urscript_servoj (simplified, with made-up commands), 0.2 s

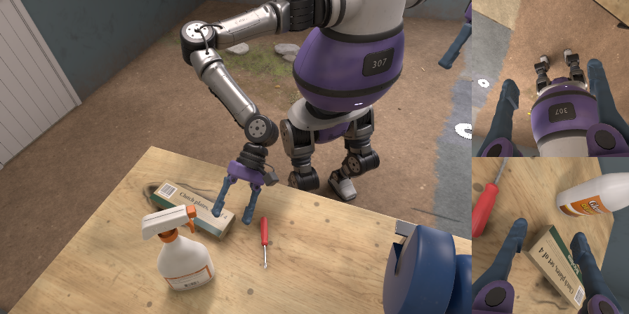R joints 99 83 -117 100 -148 60 44, 515 -640 67, 52 -59 -62, -23 -80 56, 66. L joints 113 6 -86 80 -68 100 -104, 445 -24 282, 0 0 -100, 0 -100 0, 100. Torso joints 257. Camera 872 -696 666, -65 15 -74, 31 95 -9
right: servoj([1.7274, 1.4538, -2.0339, 1.7417, -2.5750, 1.0399, 0.7649])
right: rq_move(88)
left: servoj([1.9808, 0.1086, -1.4982, 1.3897, -1.1839, 1.7508, -1.8091])
left: rq_move(0)
set_torso([0.257])

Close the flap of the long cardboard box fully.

right: servoj([1.7679, 1.5139, -1.9870, 1.8776, -2.5594, 1.1561, 0.7284])
right: rq_move(1)
